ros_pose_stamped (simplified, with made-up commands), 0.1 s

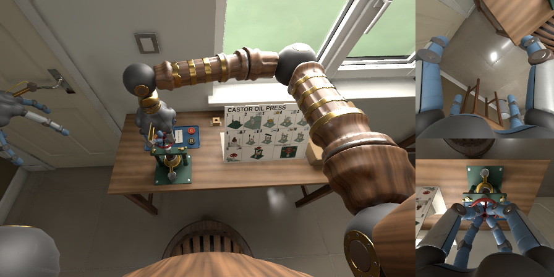R 492 152 266, 3 0 -100, 70 71 2, 15, tips 0 -17 178, 18 0 178, 0 18 179, -18 0 179. L 500 610 315, 0 0 -100, 0 -100 0, 195, tips 0 110 179, 110 0 179, 0 -110 179, -110 0 179. Base. Camera 106 2 855, 53 -3 -84, -5 -100 0
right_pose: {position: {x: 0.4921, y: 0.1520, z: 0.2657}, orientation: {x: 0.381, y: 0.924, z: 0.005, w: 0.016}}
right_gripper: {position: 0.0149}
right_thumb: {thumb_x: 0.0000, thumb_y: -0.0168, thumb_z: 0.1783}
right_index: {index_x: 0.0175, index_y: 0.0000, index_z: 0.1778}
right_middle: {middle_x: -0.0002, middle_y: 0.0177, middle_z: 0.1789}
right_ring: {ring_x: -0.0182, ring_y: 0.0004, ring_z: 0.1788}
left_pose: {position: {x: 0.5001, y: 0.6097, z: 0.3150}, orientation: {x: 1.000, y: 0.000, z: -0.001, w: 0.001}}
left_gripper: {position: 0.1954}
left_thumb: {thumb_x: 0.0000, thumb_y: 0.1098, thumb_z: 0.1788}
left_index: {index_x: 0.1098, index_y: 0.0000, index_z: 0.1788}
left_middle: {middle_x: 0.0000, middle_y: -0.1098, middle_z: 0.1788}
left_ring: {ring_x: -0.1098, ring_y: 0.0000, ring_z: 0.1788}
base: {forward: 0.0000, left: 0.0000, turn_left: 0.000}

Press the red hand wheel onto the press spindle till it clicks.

right_pose: {position: {x: 0.4912, y: 0.1521, z: 0.2459}, orientation: {x: 0.381, y: 0.924, z: 0.009, w: 0.015}}
right_gripper: {position: 0.0003}
right_thumb: {thumb_x: 0.0000, thumb_y: -0.0024, thumb_z: 0.1696}
right_index: {index_x: -0.0015, index_y: -0.0001, index_z: 0.1668}
right_middle: {middle_x: -0.0029, middle_y: -0.0054, middle_z: 0.1649}
right_ring: {ring_x: 0.0039, ring_y: 0.0021, ring_z: 0.1658}
left_pose: {position: {x: 0.5000, y: 0.6092, z: 0.3150}, orientation: {x: 1.000, y: 0.000, z: -0.001, w: 0.001}}
